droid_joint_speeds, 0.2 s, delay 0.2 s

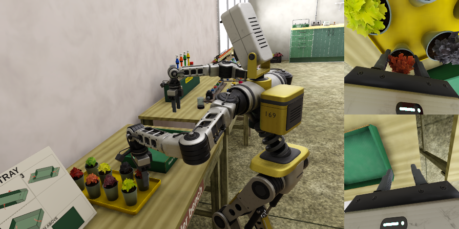R joints 99 -8 -94 48 -80 92 -149, 520 61 962, 1 0 -100, 41 -91 1, 50. L joints 105 114 -111 113 82 -86 72, 240 521 848, 0 1 -100, 95 -31 0, 58. Torso joints 357. Base. Camera -554 1007 1454, 72 -61 -35, -67 -74 -9

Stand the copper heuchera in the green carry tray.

[0.00, 0.00, 0.00, 0.01, 0.00, 0.00, 0.00, 0.55, 0.00, 0.01, 0.27, 0.05, 0.10, -0.26, 0.00, 0.50, 0.000, 0.000, 0.000, 0.00]
